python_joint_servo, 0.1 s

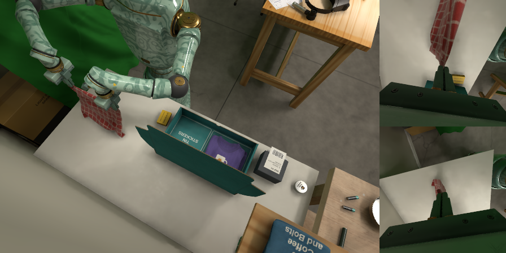R joints 117 32 -101 93 137 -105 3, 528 -152 998, 0 0 -100, -100 1 0, 2. L joints 98 24 -74 89 135 -132 23, 531 106 1001, 0 0 -100, -100 0 0, 2. Torso joints 266. Base. Camera 792 599 1864, -36 -17 -92, -46 89 2
right.servo_j([2.041, 0.562, -1.771, 1.628, 2.385, -1.836, 0.058])
right.gripper.move(0.002)
left.servo_j([1.710, 0.425, -1.296, 1.559, 2.363, -2.303, 0.395])
left.gripper.move(0.002)
torso.move(0.266)
base.move(0.000, 0.000, 0.000)

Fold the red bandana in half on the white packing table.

right.servo_j([2.037, 0.604, -1.782, 1.745, 2.355, -1.799, 0.113])
right.gripper.move(0.000)
left.servo_j([1.676, 0.462, -1.295, 1.677, 2.363, -2.294, 0.466])
left.gripper.move(0.000)
